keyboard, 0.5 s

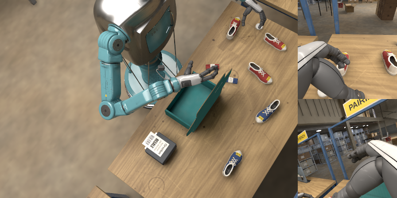R 86 1222 548, 53 35 77, 84 -34 -42, 96, tips 15 -12 123, 21 106 124, 4 106 125. L 368 1478 883, -13 77 -63, -97 1 22, 68, tips 15 -6 125, 21 -88 126, 4 -91 125. Base. Camera 2398, -11 94 31, 99 12 0

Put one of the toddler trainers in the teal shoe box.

L> a53 f25 w35 e12 x6 thumb 0 10 0 index 0 -5 0
